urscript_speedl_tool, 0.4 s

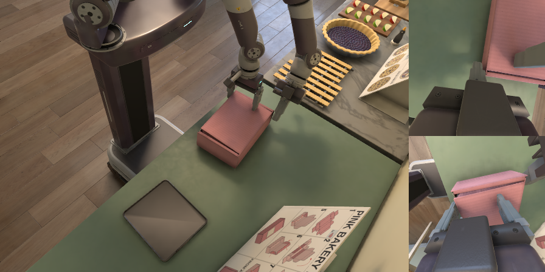R 187 788 731, 4 100 -3, 81 -5 -58, 89. L 306 816 683, -33 80 -50, -82 2 57, 0. Base. Camera 876, 6 81 58, 100 -7 0

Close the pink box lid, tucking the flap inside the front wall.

speedl(in_tool([0.001, 0.002, -0.054, 0.01, 0.00, 0.00]), a=5) # right
rq_move(19) # right
speedl(in_tool([-0.002, -0.002, 0.001, 0.00, 0.00, 0.00]), a=5) # left
rq_move(255) # left
set_base([0.000, 0.000, 0.000])
